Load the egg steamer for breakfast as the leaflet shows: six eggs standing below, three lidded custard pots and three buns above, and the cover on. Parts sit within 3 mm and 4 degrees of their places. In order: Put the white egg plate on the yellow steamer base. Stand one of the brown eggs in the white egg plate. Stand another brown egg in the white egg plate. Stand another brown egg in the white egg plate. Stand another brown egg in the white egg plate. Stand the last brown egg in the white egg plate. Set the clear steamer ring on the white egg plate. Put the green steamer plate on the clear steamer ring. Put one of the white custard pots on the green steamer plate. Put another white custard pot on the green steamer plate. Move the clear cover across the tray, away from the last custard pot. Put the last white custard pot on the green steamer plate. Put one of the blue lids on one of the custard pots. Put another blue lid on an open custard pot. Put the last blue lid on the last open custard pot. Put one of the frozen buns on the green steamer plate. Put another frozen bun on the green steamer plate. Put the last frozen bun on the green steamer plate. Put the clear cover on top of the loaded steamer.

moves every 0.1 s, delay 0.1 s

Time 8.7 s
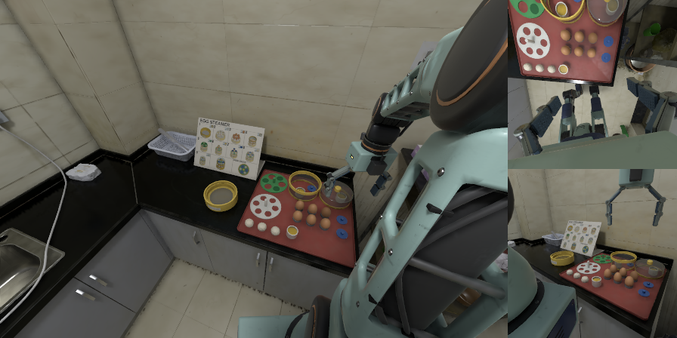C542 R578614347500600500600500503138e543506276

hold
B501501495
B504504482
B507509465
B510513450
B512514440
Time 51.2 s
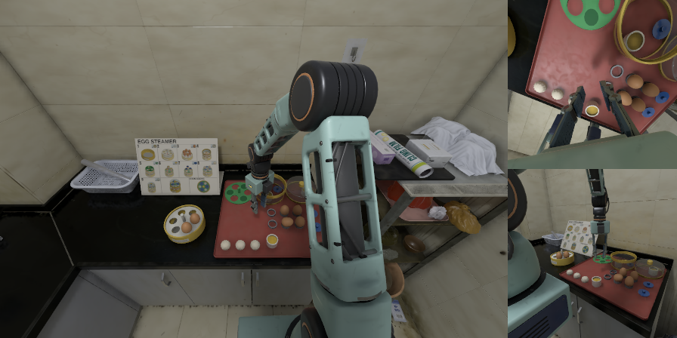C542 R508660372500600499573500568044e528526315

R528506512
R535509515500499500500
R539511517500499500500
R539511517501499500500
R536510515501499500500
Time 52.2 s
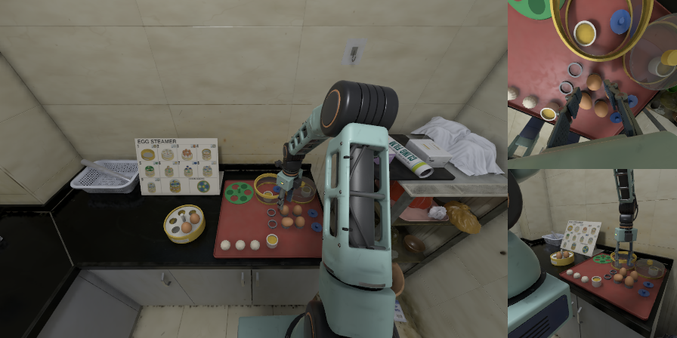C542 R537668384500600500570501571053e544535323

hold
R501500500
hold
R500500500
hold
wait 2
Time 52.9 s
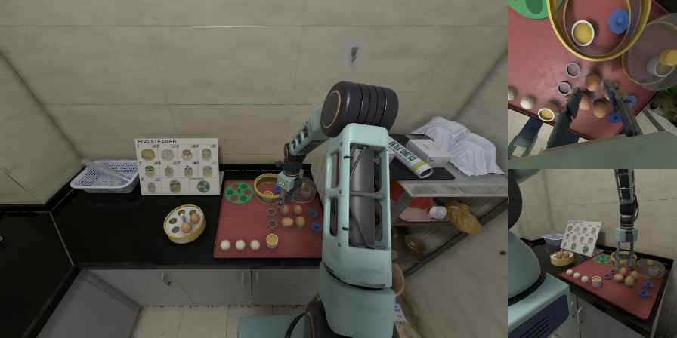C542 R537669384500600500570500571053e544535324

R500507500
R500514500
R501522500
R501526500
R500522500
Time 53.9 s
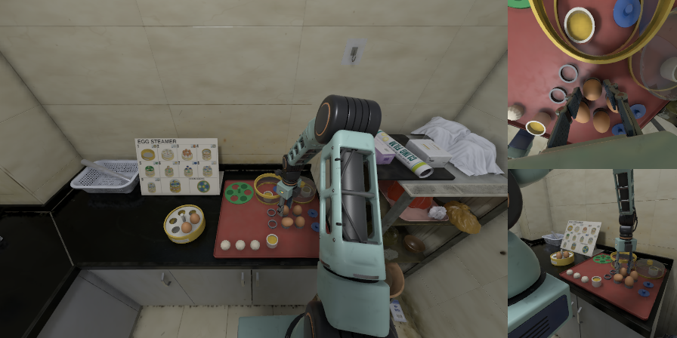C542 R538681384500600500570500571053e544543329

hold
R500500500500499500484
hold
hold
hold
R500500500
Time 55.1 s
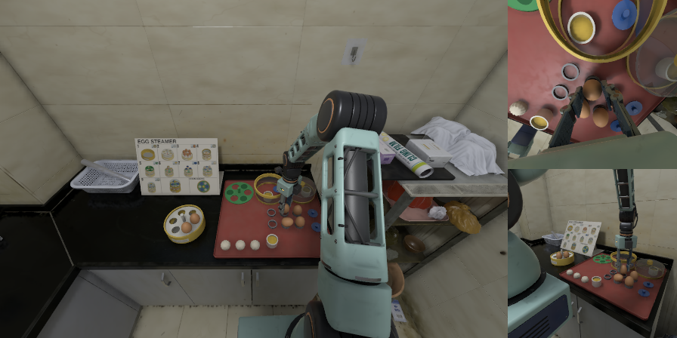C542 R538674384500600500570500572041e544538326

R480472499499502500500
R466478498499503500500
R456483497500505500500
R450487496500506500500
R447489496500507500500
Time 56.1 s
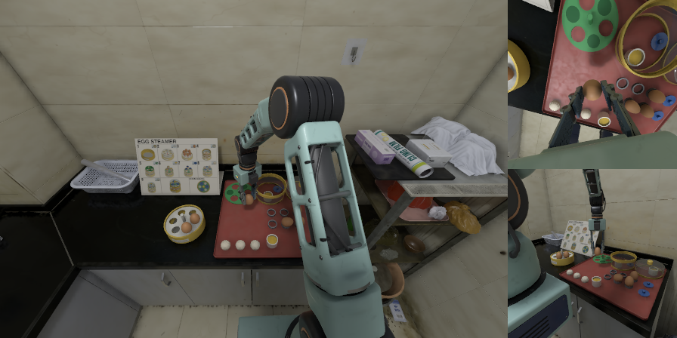C542 R492657381501600500583499556041e521531319

R448495497500507501500
R446495497500507501500
R445496496500507500500
R447497496501507500500
R446497496501507501500
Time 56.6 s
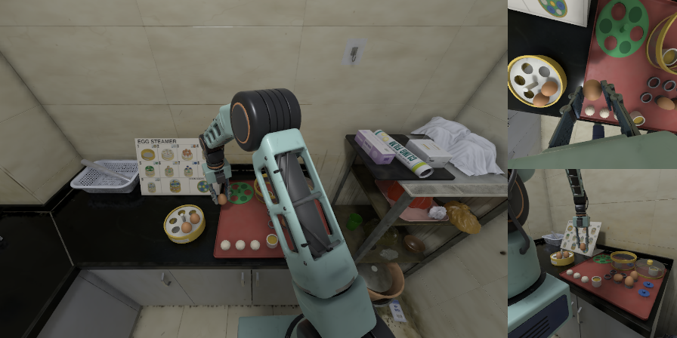C542 R463655379500600500590500544041e505536318

R448498497500507501500
R449499497500507500500
R455502497500507500500
R462503497501507501500
R474503498501505501500
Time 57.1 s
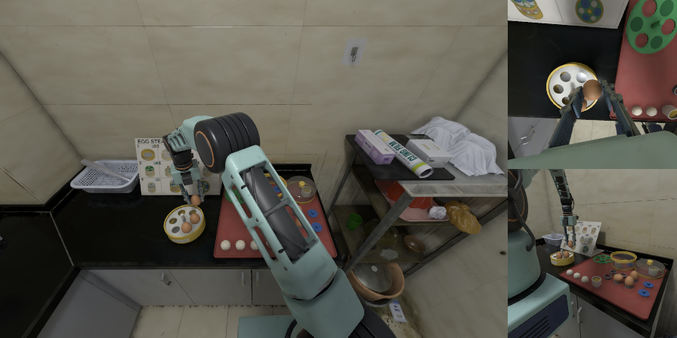C542 R434655377500600500595500531041e487548318

R485503499500503501500
R493503500500502501500
R497502501
hold
hold
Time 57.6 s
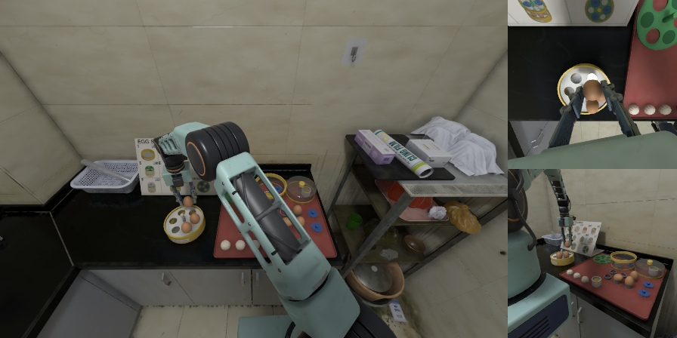C542 R429656377500600500596500527041e485551318

R500500500
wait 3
R500504501
R501510501
R501518501
R500524501
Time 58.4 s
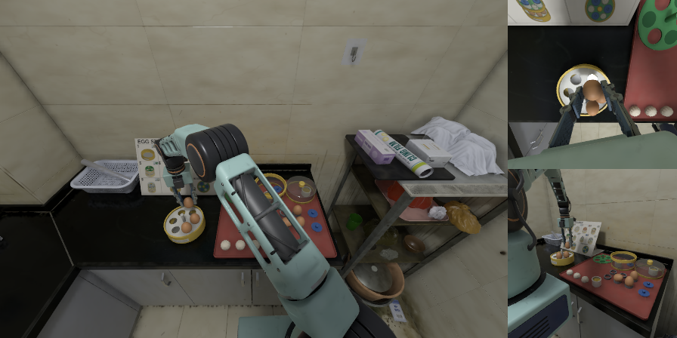C542 R430661377500600500596500527041e484553319

R500525501
R500522500
R500516499
R500511500
R500508500
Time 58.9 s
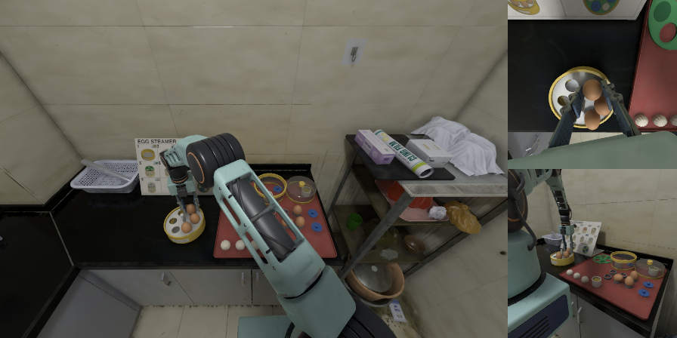C542 R430671377500600500596500527041e482558320

R500506500
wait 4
R500500500
R500499500
R500500500500500499510
R500500500500500499506
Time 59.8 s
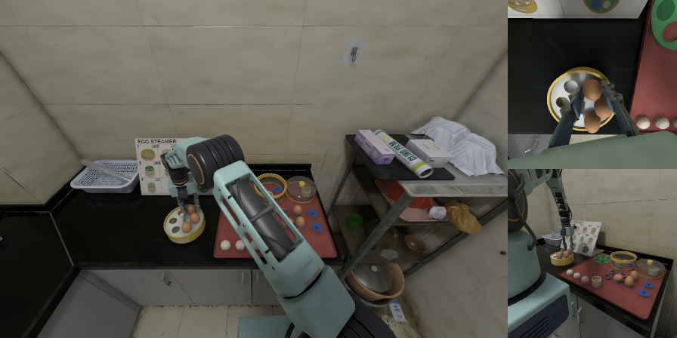C542 R430672377500600500596500527041e482560321

hold
R500499500
R500498500
R500494500
R500488500
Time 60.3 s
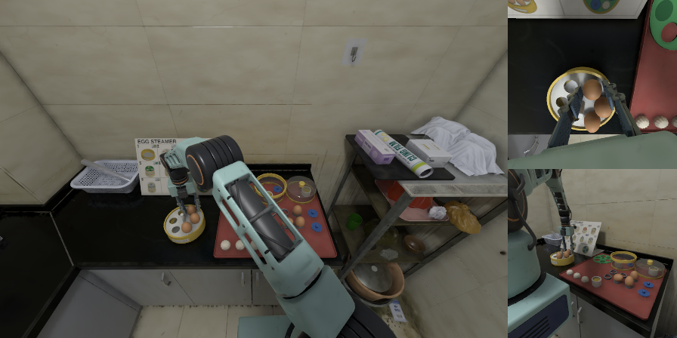C542 R430672377500600500596500527047e482560321

R500480500
R500475500
R503472499500501500500
R508473499500501500506
R518481498499503500500
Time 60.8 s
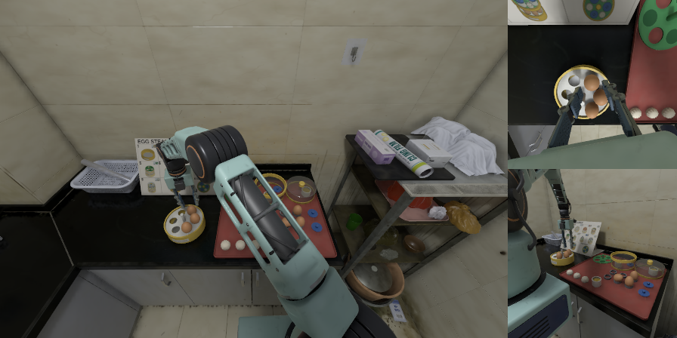C542 R431658377500600501596500527049e485551318

R526489498497506500500
R530494498496509499500
R531496497496512499500
R531497497495515499500
R532498497494517499500
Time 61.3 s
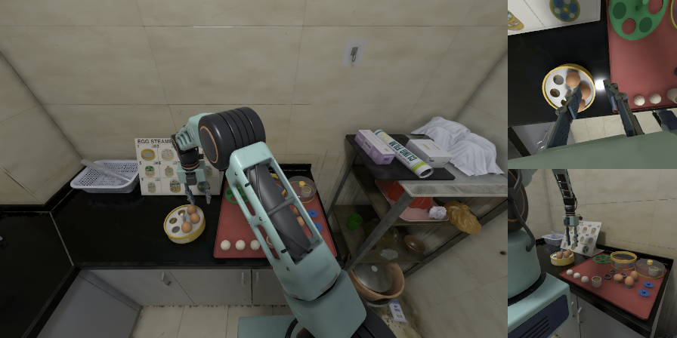C541 R447654375500600494600500508053e493543318

R532499497493518499500
R531500497493518500500
R531500497494518501500
R531500497494517501500
R531501497494517501500
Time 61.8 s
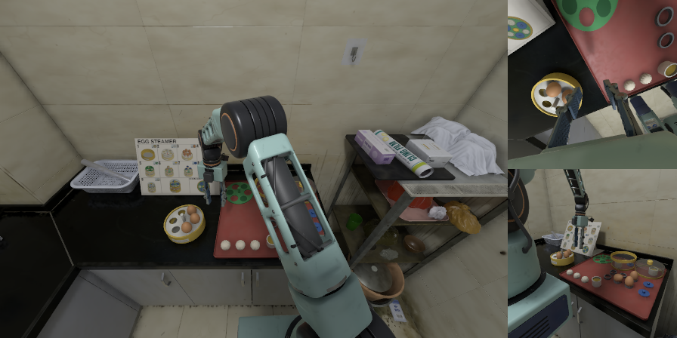C542 R464654374495598483596500474053e503539320

R530501497494518502500
R531501497494518502500
R532502497494518503500
R530502497495517503500
R531502497495517503500
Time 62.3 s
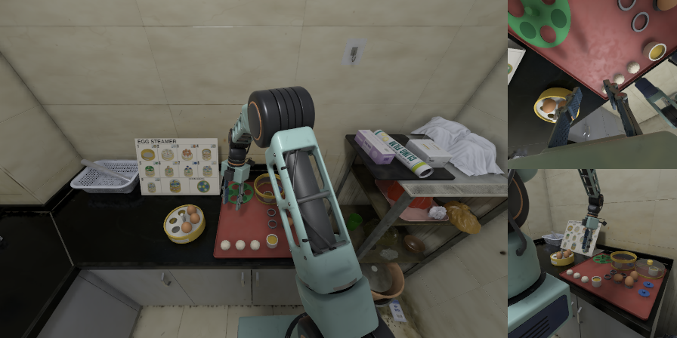C542 R481655372483596476582500443053e514535321

R531502497495518504500
R531502498495518504500
R531502498495518504500
R530502497496517504500
R531503497497518505500
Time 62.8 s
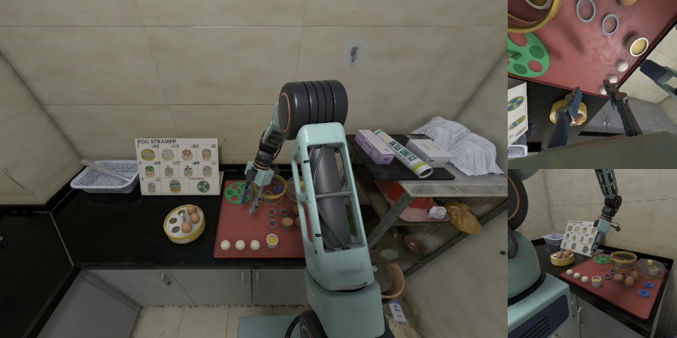C542 R496656371469592476561500421053e524534322

R531503498497518505500
R530503498497517505500
R530504498497517505500
R531504498498518506500
R531504498498518506500
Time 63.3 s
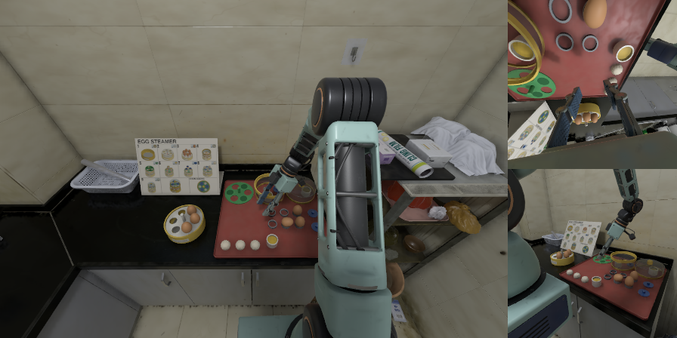C542 R515658369452586486528500404053e541532321

R531504498499518506500
R530505498499517506500
R530505498499517506500
R531506498500517505500
R529507497500514504500
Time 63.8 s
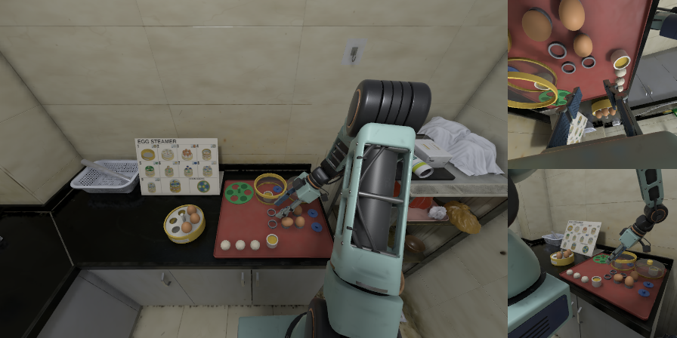C542 R532661368440580503495499400053e556533319

R526507498500510503500
R518507499500507502500
R510506499501504501500
R504504499
R503502500500501500500
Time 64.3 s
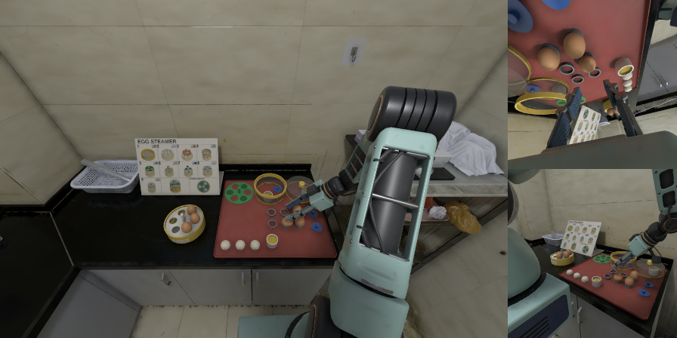C542 R541664368438578511483500401053e563535318

hold
hold
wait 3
R499506499
R499514499
R499523499
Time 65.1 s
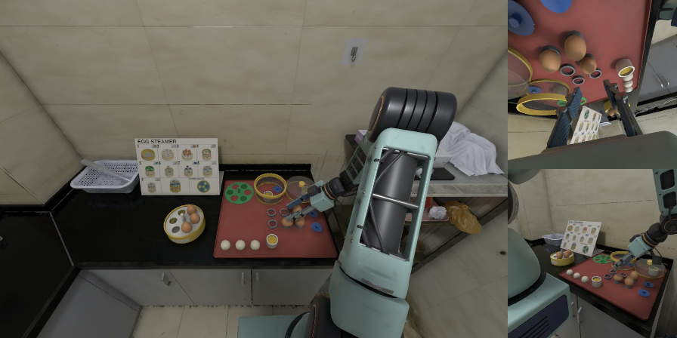C541 R541665368438578511482500402053e563536319

R500529500
R500529500
R500524500
R500517500
R500511500
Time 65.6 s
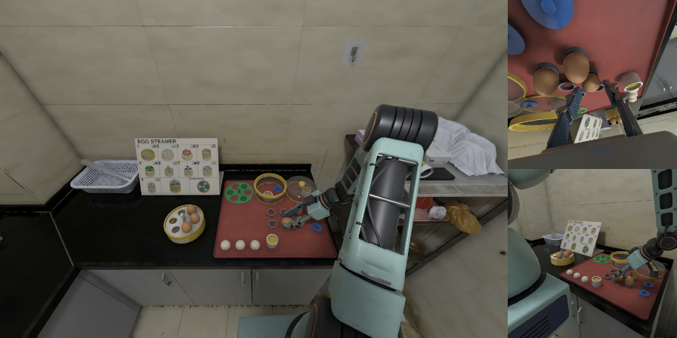C542 R540679367438578510483499402053e567546325

R500505500
hold
hold
R500500499500500500485
hold
R500500500
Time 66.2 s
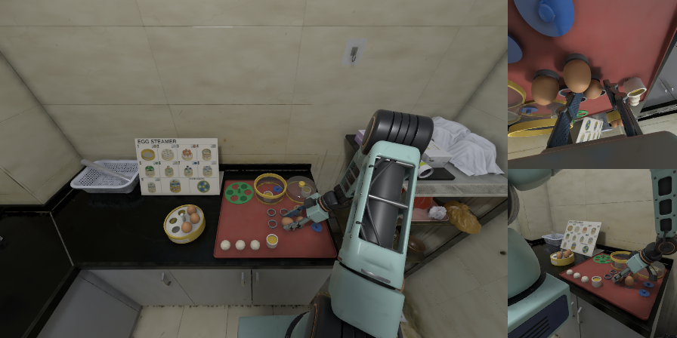C542 R541682367438578511482499402050e568548326

hold
R500499500
R500494500
R500488500500500500496
R500483500
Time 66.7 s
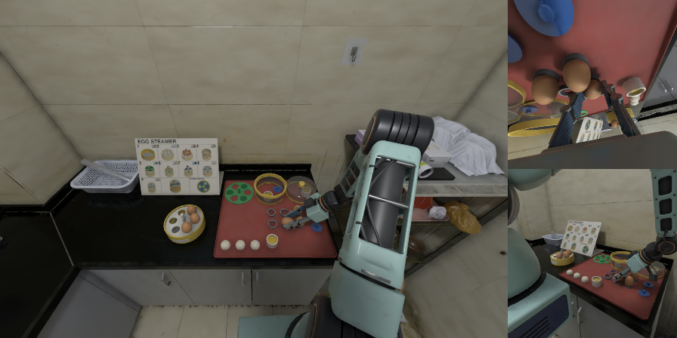C542 R541681367438578511482499402041e568548325

R500480500
R500479500
R500480500
R500479500
R500479500
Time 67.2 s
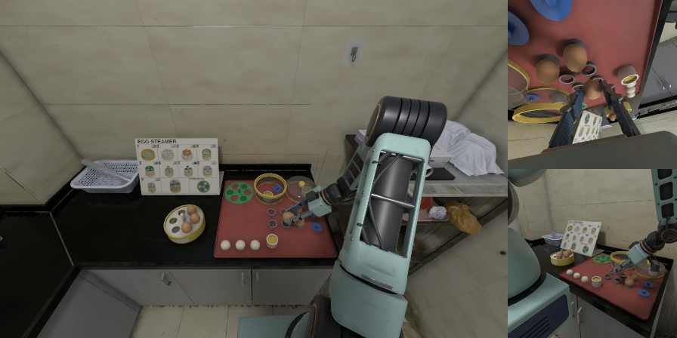C542 R541669367438578511482500402041e564538320

R497480500
R492483501500499500500
R487487501500497499500
R483490501499495499500
R481493501499493498500
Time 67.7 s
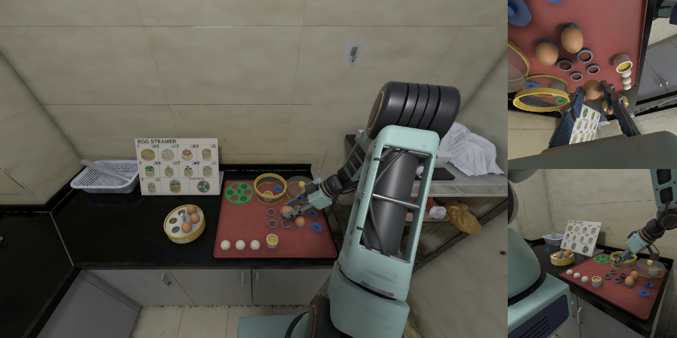C542 R537660367439578509485500401041e559532317

R480494502500492497500
R480495501500490497500
R480496501500488496500
R480497501500486495500
R480497501500484494500
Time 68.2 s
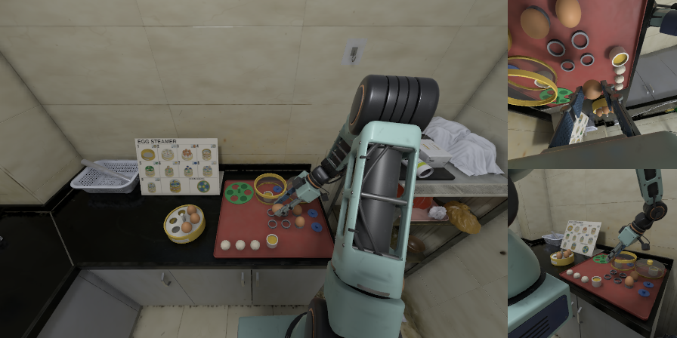C542 R526657368443582497504499400041e549531318

R479497501501483494500
R479497501501483494500
R480498501502483494500
R480498501502483495500
R480498501502483495500
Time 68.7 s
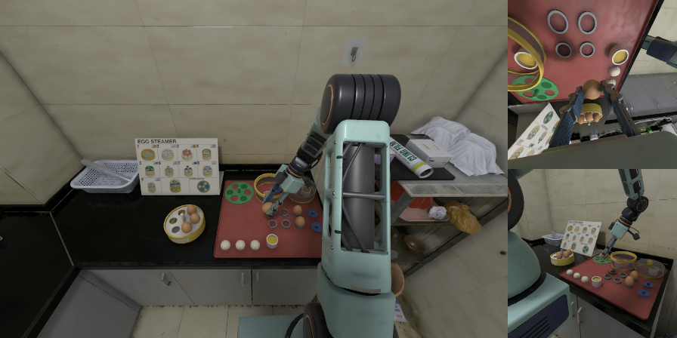C542 R515656369455588484532499405041e540531320

R481498501503484495500
R480498501503483495500
R480498501504483495500
R480498502504483495500
R480498502504483495500
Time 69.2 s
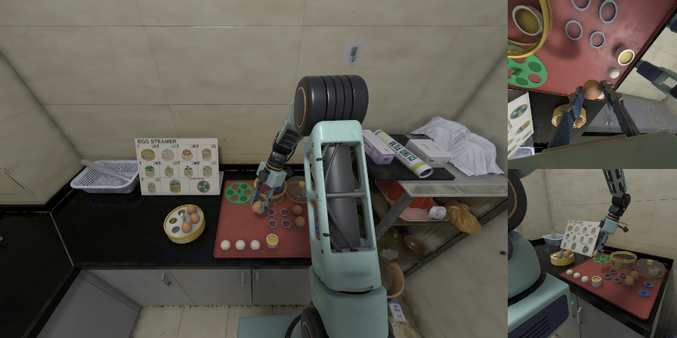C542 R503655369472593477564499423041e527531320

R479499502504483495500
R479499501505483496500
R480498501505483497500
R481498501505484497500
R480499502506483497500
